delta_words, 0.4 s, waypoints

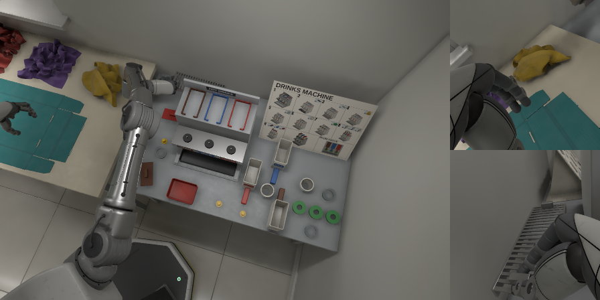R -236 1158 759, 23 64 73, 95 0 -30, 1, tips 16 38 134, 17 60 135, 7 49 68, -11 47 60. L -769 1002 459, 0 100 0, -40 0 -92, 67, tips 12 -9 134, 26 -92 136, 7 -93 135, -11 -44 71. Base. Camera 1271, 0 94 33, 100 0 0

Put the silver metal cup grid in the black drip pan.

R left 89 up 98 near 40 tipnear 1 ccw 13 tipright 2 close 1t504534483i507468482m500500500r500500500 L right 0 close 1t500500500i500500500m500500500r500500500 B500500500
